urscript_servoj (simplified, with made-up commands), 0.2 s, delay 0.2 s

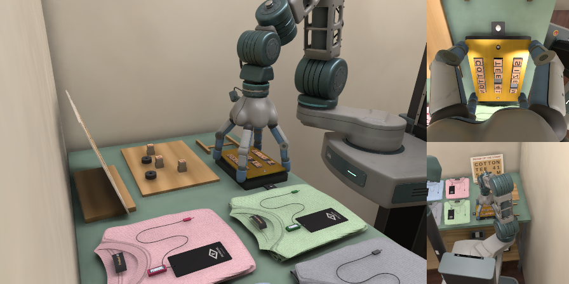R joints 44 -77 5 127 0 48 -117, 426 46 34, 0 0 -100, -86 50 0, 152, tips 0 -85 158, 87 0 159, 0 86 159, -86 0 159. Torso joints 542. Base. Camera 650 702 353, -18 -91 -37, -98 19 2
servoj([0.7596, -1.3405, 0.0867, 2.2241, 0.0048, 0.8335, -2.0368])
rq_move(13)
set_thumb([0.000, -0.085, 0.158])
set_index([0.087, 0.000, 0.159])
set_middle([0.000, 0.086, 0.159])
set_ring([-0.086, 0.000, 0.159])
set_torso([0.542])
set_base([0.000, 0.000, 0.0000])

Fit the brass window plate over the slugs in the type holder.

servoj([0.7610, -1.3414, 0.0855, 2.2268, 0.0055, 0.8320, -2.0380])
rq_move(12)
set_thumb([0.000, -0.087, 0.158])
set_index([0.089, 0.000, 0.159])
set_middle([0.000, 0.089, 0.159])
set_ring([-0.088, 0.000, 0.159])
set_base([0.000, 0.000, -0.0003])
